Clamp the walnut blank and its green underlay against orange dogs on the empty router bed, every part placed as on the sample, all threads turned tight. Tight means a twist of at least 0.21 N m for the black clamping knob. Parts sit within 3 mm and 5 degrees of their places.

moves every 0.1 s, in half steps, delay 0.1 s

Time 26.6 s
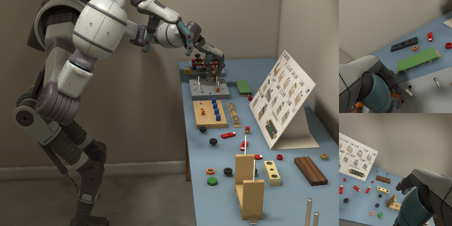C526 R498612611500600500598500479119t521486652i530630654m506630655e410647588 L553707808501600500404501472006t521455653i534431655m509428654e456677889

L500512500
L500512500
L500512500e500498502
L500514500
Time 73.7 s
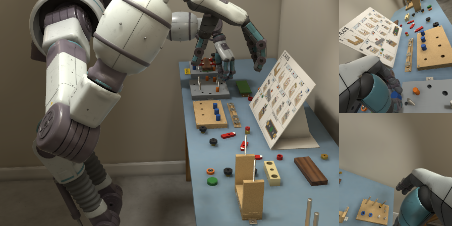C526 R534587504500600500597500476119t521486652i530630654m506630655e443621484 L564701783500600500447500585010t521458653i534429655m509427655e442642810

hold
hold
hold
L498502500
L496504500
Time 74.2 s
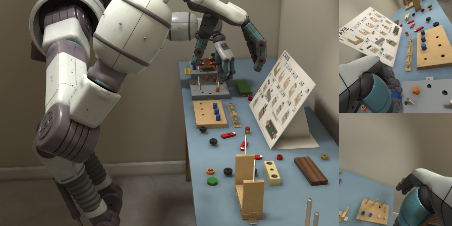C526 R534587504500600500597500476119t521486652i530630654m506630655e443621484 L564701782500600500448500585010t521458653i534429655m509427655e442642810

L496508500
L498510500
L500512500
L500512500
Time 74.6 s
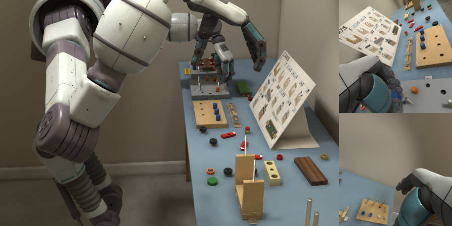C526 R534587504500600500597500476119t521486652i530630654m506630655e443621484 L563703782500600500448500585010t521458653i534429655m509427655e442643809

L500512500
L500512500
L500510498
L500510498
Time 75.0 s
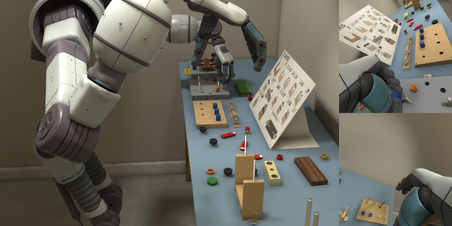C526 R534587504500600500597500476119t521486652i530630654m506630655e443621484 L563705782500600500448500585010t521458653i534429655m509427655e442644809

L500512500
L500512500
L500512500
L500512500
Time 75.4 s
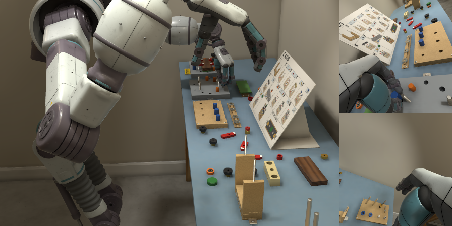C526 R534587504500600500597500476119t521486652i530630654m506630655e443621484 L563707782500600500448500585010t521458653i534429655m509427655e442645808

L500512500
L500512500
L500512500
L500512500
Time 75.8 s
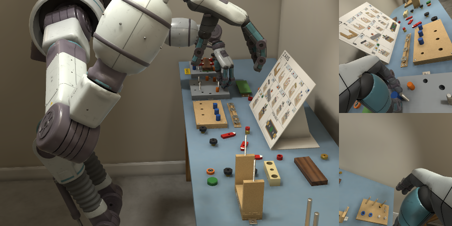C526 R534587504500600500597500476119t521486652i530630654m506630655e443621484 L563710782500600500448500585010t521458653i534429655m509427655e442646807

L500510500
L500508500
hold
hold
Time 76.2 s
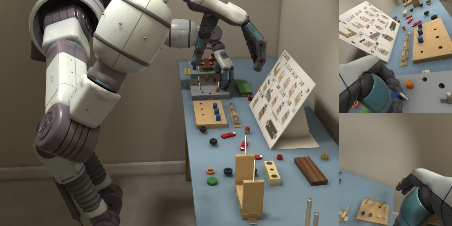C526 R534587504500600500597500476119t521486652i530630654m506630655e443621484 L563711782500600500448500585010t521458653i534429655m509427655e442647807

L500504500t500497499i499502499m500502499
Lt501500500i500501500m500501500
Lt500501500i500499500m500499500
hold
Lt500501500i500498500m500498500
Li500498500m500498500
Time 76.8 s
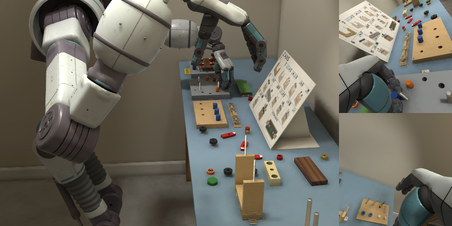C526 R534587504500600500597500476119t521486652i530630654m506630655e443621484 L563712782500600500448500585014t521460653i534427655m509426655e442647807

Lt500505500i500494500m500494500
Lt500506500i500492500m500493500
Lm500495500
Lt500501500i499497500
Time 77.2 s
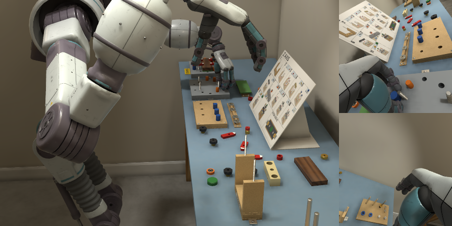C526 R534587504500600500597500476119t521486652i530630654m506630655e443621484 L563712782500600500448500585027t521466653i534419655m509419655e442647807

hold
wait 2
L500498500
L500488500
L500472500
